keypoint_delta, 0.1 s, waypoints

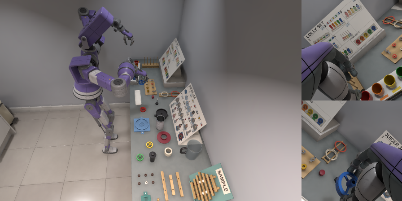R -36 947 1129, 2 100 -4, 97 -1 25, 45, tips 15 17 124, 24 76 125, 6 77 125, -10 43 56. L -179 877 1606, 0 100 0, -100 0 8, 26, tips 15 -26 124, 23 -68 125, 6 -67 125, -10 -40 66. Base. Camera 2070, 3 72 69, 100 -4 0

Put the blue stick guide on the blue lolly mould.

R473526598513499500484500498t501514498i499493499m500492498r500499501 L501500501493500498502500498t499500500i500500500m500500500r500500500 B500500500
